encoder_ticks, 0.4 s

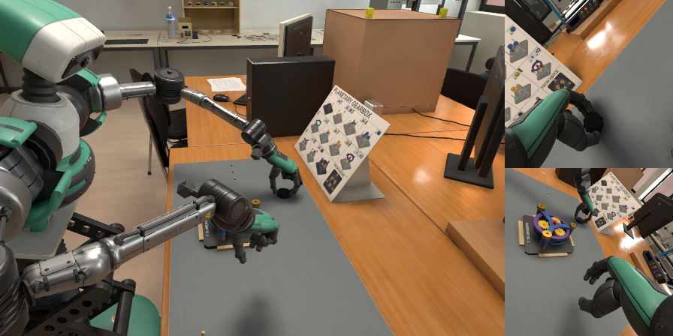R joints 124 78 -114 118 97 -47 -8, 500 -231 861, 0 1 -100, 70 71 0, 33, tips 14 23 124, 24 71 125, 7 71 125, -10 40 66, -22 39 59. L joints 102 36 -106 79 68 -42 40, 677 136 762, 0 0 -100, -96 28 0, 37, tips 15 -19 124, 24 -71 125, 6 -71 125, -10 -40 65, -21 -39 59. Torso joints 158. Base. Camera 401 -784 1377, 16 86 -49, 98 -17 2
3464,2930,747,3389,3153,1509,1957,33,14,23,124,24,71,125,7,71,125,-10,40,66,-22,39,59,3209,2462,843,2948,2821,1575,2504,37,15,-19,124,24,-71,125,6,-71,125,-10,-40,65,-21,-39,59,158,0,0,2048

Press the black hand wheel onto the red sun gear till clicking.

3464,2931,747,3389,3153,1509,1956,33,14,23,124,24,71,125,6,71,125,-10,40,65,-21,39,60,3257,2502,867,3057,2826,1515,2511,21,16,-37,120,23,-61,123,6,-62,123,-10,-40,61,-20,-40,55,159,0,0,2048
